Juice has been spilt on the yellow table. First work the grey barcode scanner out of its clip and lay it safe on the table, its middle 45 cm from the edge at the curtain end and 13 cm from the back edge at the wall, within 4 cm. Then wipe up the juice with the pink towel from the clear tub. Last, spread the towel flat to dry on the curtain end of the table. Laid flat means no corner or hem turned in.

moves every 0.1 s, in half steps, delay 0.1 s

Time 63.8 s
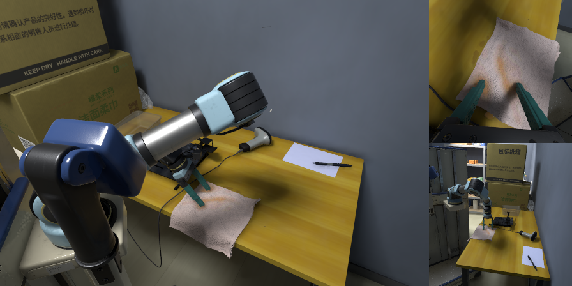C535 R488675417552585487477500403067e513567384

R512500554e496510518
R538500541
R555500518
R564500498
R565500480
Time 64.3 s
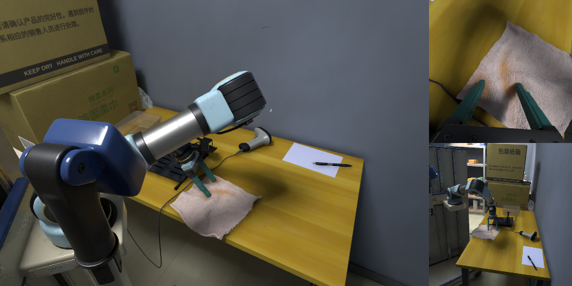C535 R495675427551585488477499403067e513567386

R559500466
R541500453e515490439
R519500446
R484500462
R452500483
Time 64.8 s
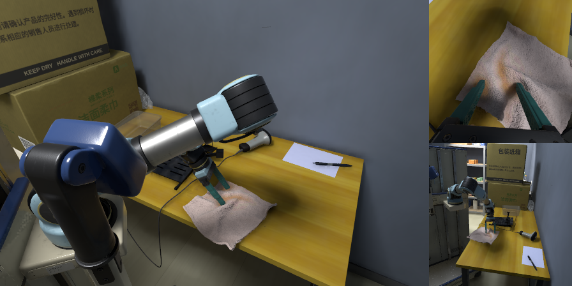C535 R505675416552585488477500403067e516564372

R439500508
R441500523
R448500539e489522559
R459500550
R482500555
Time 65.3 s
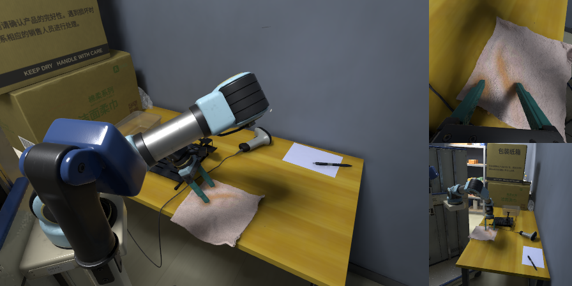C535 R491676422552585488477500403067e514567383

R507500555
R534500539
R554500519
R566500501e517498457
R569500490
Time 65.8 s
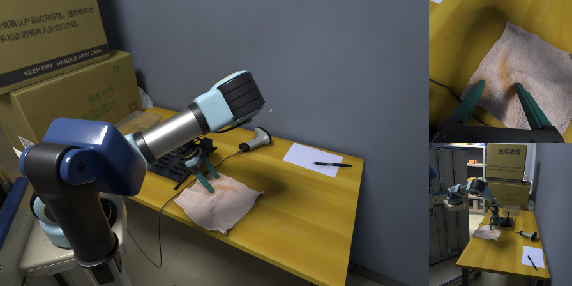C535 R498675432552585488477500403067e512567387

R569500484
R571500483
R569500481
R569500481
R569502481e511500455
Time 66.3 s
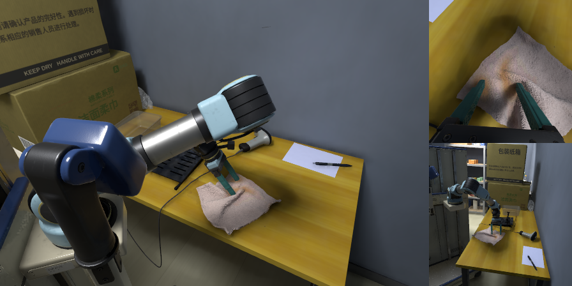C535 R517675428551585488477500403067e516565375

R571500480e510502456
R569500478e507500459
R571502477e507500462
R569500475e505500463
R568500474
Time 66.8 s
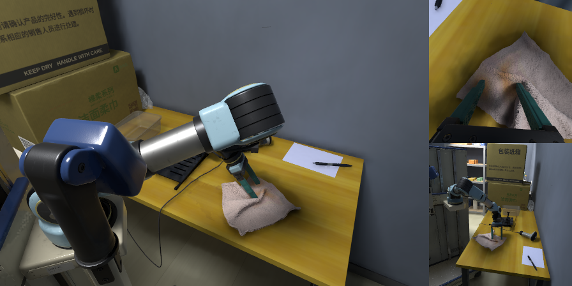C535 R536675423552585488478500403067e518565364

R566500475
R568500477
R558500481
R541502484
R511500497
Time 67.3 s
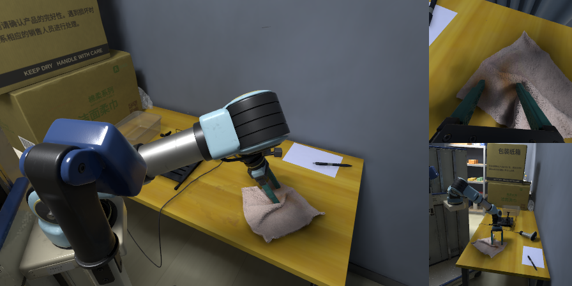C535 R553675417552585488477500403067e519565356

R489500509
R476502516
R476500516
R482500510
hold
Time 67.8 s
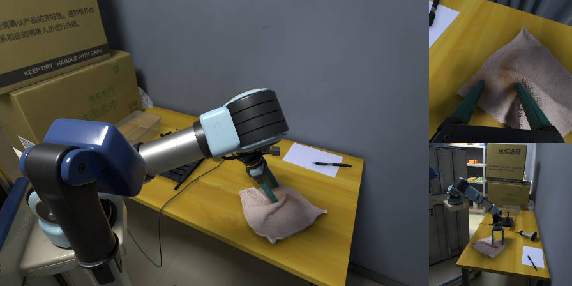C535 R550675419552584488477500403067e519565357

hold
hold
R496480501
R494456500e490474487
R484432496e483454477
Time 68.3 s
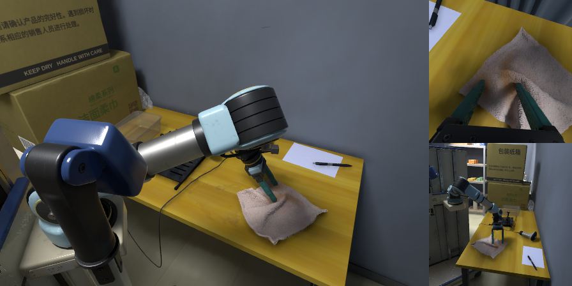C535 R549672420552585488478500403067e518564358

R472416492500498500503
R452412486500496500500
R438418481500496503500
R433420479500496503500e456430471
R433420479499496501505e440416481
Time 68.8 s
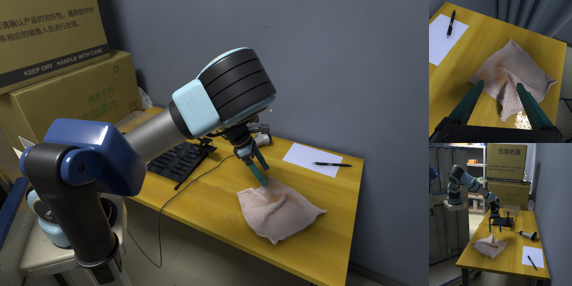C535 R538650416552585490480500402070e510546351

R432420481499496501500e408390499
R432420481500496503500e377376511
R433422479500496503500e359380512
R438426481499496501503e350396515
R452442486e370426515
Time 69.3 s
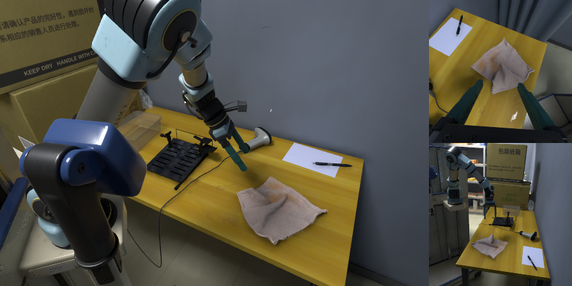C535 R519629411552585492485500401078e482517350

R467462490501498501500e405454511
R484480496e451478505
Re486494503
hold
hold
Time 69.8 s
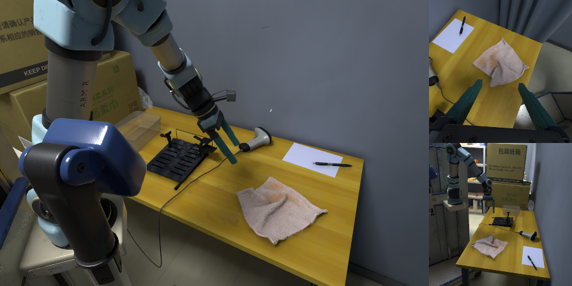C535 R513622409551586493486500401078e460505352

R516512498500504500496e520508508
R534528500500510500488e544520518
R554546500500514500500e575536521
R569558501500516500491
R578564501500518500500
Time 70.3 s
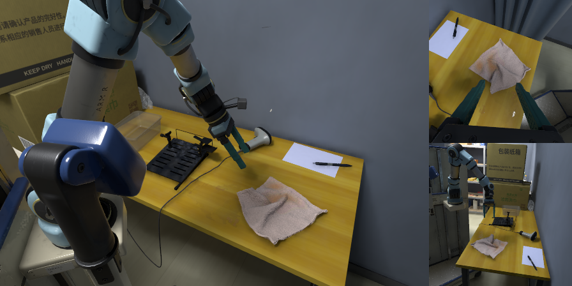C535 R523630409550586489478500402062e470509355

R579566502499520499491
R579566502499520499500
R581568501501520499491e578574521
R579566499501520499500e572576518
R578566501501520499492e564576521
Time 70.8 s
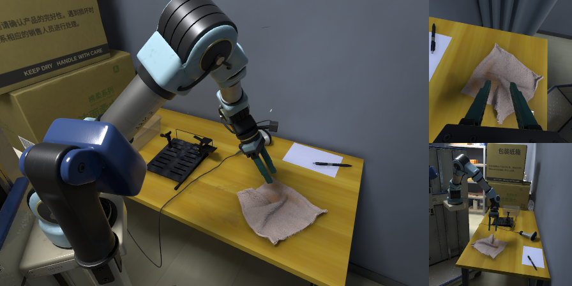C535 R545649410547586479460500408040e495528362

R576566502501520499500e555576524
R572564501500518497500e548574522
R552556501500512497500
R530550501501506499500
R513542501
